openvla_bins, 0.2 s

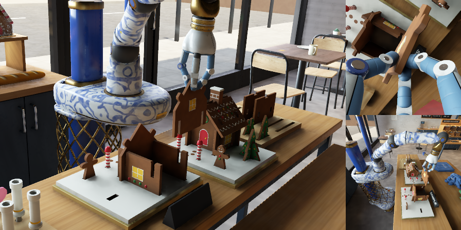R 55 -81 1096, -12 92 38, 78 32 -54, 5, tips 0 -15 147, 7 6 145, -5 6 146. Base. Camera 573, 6 -94 -33

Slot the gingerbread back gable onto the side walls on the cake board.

128 128 128 128 128 128 0 128 128 128 128 128 128 128 128 128 128 95 128
